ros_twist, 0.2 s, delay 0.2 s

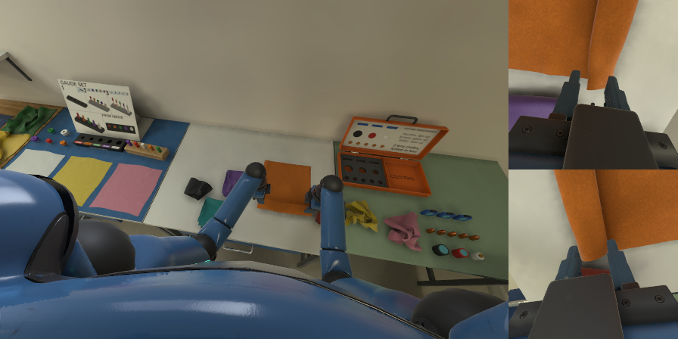R 452 -174 864, 1 13 -99, 100 0 0, 38. L 459 38 864, 0 -14 -99, -100 0 0, 36. Base. Head 10 58. Camera 98 12 1688, 52 9 -85, 17 -98 0

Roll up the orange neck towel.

right_twist: {linear: {x: -0.029, y: -0.001, z: 0.000}, angular: {x: 0.03, y: -0.15, z: 0.00}}
right_gripper: {position: 0.038}
left_twist: {linear: {x: -0.026, y: 0.000, z: 0.001}, angular: {x: -0.05, y: -0.16, z: 0.00}}
left_gripper: {position: 0.039}
cmd_vel: {linear: {x: 0.000, y: 0.000}, angular: {z: 0.00}}
head: {pan: 0.00, tilt: 0.00}
